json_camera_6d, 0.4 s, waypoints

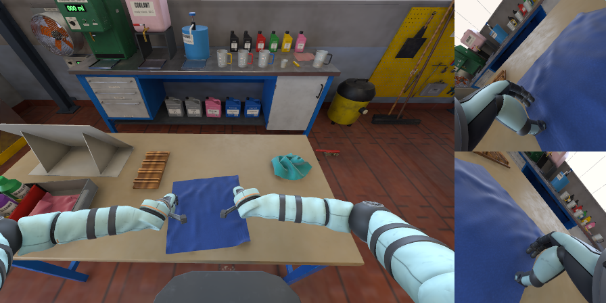R 41 203 689, 0 70 72, -11 -71 69, 40, tips 13 14 104, 18 66 105, 3 66 105. L -204 224 668, 0 69 72, 11 72 -69, 39, tips 13 -13 104, 18 -65 106, 4 -65 106. Base. Head 0 45. Camera 1504, 0 -69 -72
{"right": {"position": [0.041, 0.203, 0.689], "rotation": [-0.993, 0.085, -0.077, -0.114, -0.713, 0.691], "gripper": 0.040, "thumb": [0.013, 0.014, 0.104], "index": [0.018, 0.066, 0.105], "middle": [0.003, 0.066, 0.105]}, "left": {"position": [-0.204, 0.224, 0.668], "rotation": [0.994, -0.084, 0.077, 0.114, 0.719, -0.686], "gripper": 0.039, "thumb": [0.013, -0.013, 0.104], "index": [0.018, -0.065, 0.106], "middle": [0.004, -0.065, 0.106]}, "base": [0.000, 0.000, 0.000], "head": [0.002, 0.785]}

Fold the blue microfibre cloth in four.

{"right": {"position": [0.041, 0.206, 0.691], "rotation": [-0.993, 0.084, -0.077, -0.114, -0.714, 0.691], "gripper": 0.040, "thumb": [0.013, 0.013, 0.104], "index": [0.018, 0.066, 0.105], "middle": [0.003, 0.065, 0.105]}, "left": {"position": [-0.204, 0.227, 0.670], "rotation": [0.994, -0.083, 0.077, 0.114, 0.719, -0.686], "gripper": 0.040, "thumb": [0.013, -0.013, 0.104], "index": [0.018, -0.066, 0.106], "middle": [0.004, -0.065, 0.105]}, "base": [0.000, 0.000, 0.000], "head": [0.001, 0.785]}
